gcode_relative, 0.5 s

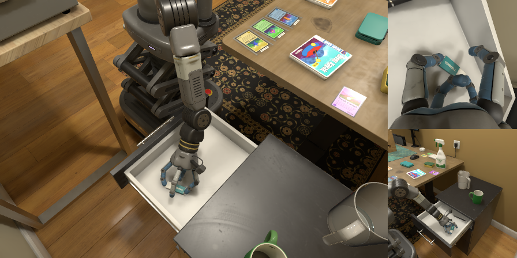R 389 448 14, 65 27 -71, 38 -92 0, 58, tips 0 -31 123, 47 0 123, 0 41 124, 17 0 79. Camera 558 659 769, -40 -36 -84, -69 73 2

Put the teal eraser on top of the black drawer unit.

G91 G1 X0.5 Y0.1 Z27.0 A0.0 B0.1 C1.0 S43.0
M100 (middle) 0.0 -2.6 -0.9
